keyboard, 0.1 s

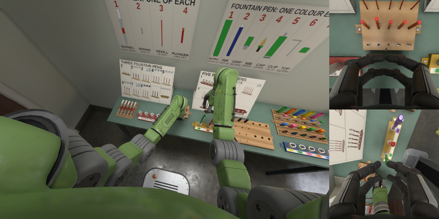R 261 633 389, 0 100 0, 5 0 -100, 11, tips 18 -14 147, 18 14 146, -18 13 146, -18 -14 146. L 90 809 427, 4 98 18, 97 0 -24, 0, tips 18 10 130, 18 -5 130, -18 -6 131, -18 6 131. Base. Camera 842, 0 86 52, 100 0 0

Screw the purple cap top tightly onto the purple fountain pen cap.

R> x1 L> a1 r3 s2 i1
